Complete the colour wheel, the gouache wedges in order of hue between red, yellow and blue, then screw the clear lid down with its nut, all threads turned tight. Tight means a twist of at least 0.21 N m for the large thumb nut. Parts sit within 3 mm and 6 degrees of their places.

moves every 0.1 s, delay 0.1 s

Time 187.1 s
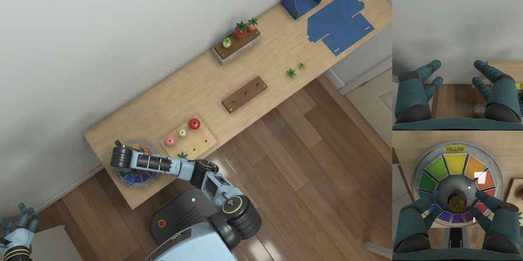C579 R437786271500600499583500556055t519465631i519537630m481533631r481449629e510752257 L358722225453558567582500558058t519537631i519463631m481463631r481537631e410758165

Rt500502500r500517502
Rr500512501
R502500500
R502500500
hold
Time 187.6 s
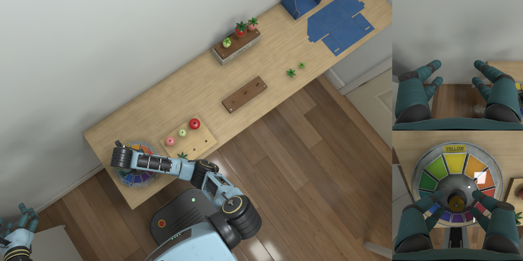C579 R438786271500600500583500556050t519467631i519533631m481533631r481466631e510752257 L359722225453558567582500558058t519537631i519463631m481463631r481537631e410758165

hold
R502491499t500494500i500506500m500506500r500494500
R502482499t500487500i500512500m500512500r500488500e497494507
R503469499t500488500e500484525
R506460498e505472543
R516457494i500504500m500504500e513466551
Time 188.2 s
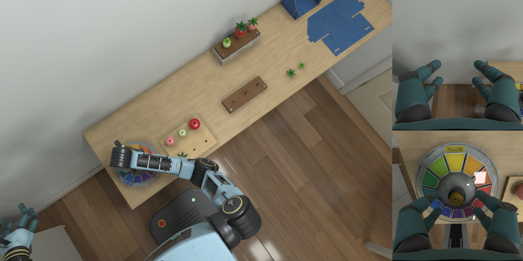C579 R438780271500600500583500556068t519457631i519542631m481542631r481458631e510751260 L359722225453557567582500558058t519537631i519463631m481463631r481537631e411758165

R528460489e521466548
R538469484e528473538
R544478481e532481527
R541487481e530489517
R535493484e525494509
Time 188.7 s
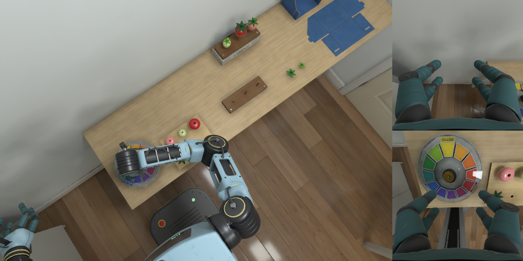C579 R452764265499600501583500556074t519454631i519545631m481545631r481455631e523737280 L359722225453557567582500558058t519537631i519463631m481463631r481537631e410758165

R522497490e516497504
R511499495
hold
hold
R501500499
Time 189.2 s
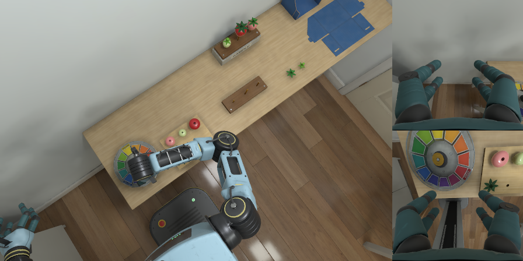C579 R459763262500600500583500556074t519454631i519545631m481545631r481455631e527737281 L359722225453558567582500558058t519537631i519463631m481463631r481537631e411758165

hold
hold
R500500499
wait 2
R500500500
hold
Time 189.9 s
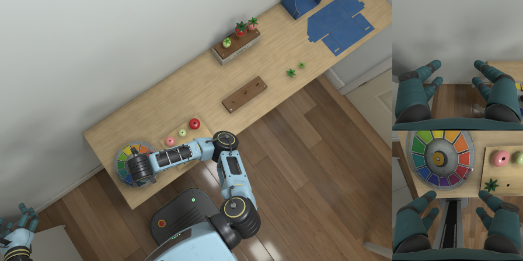C579 R458763261500600500583500556074t519454631i519545631m481545631r481455631e526737280 L359722225453558567582500558058t519537631i519463631m481463631r481537631e411758165

hold
hold
hold
hold
hold
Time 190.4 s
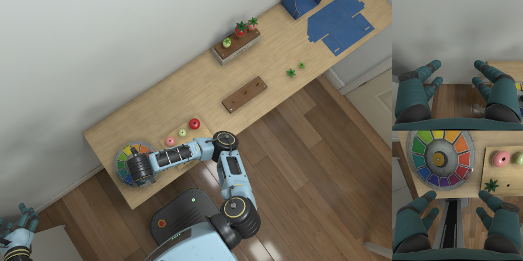C579 R458763261500600500583500556074t519454631i519545631m481545631r481455631e526737280 L359722225453558567582500558058t519537631i519463631m481463631r481537631e411758165

hold
hold
hold
hold
hold
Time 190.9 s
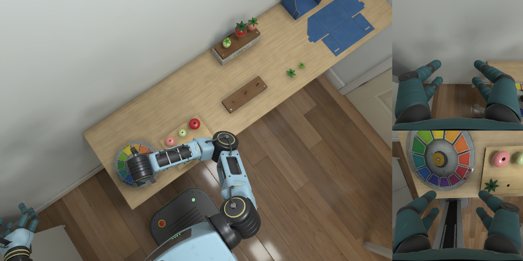C579 R458763261500600500583500556074t519454631i519545631m481545631r481455631e526737280 L359722225453558567582500558058t519537631i519463631m481463631r481537631e411758165

done
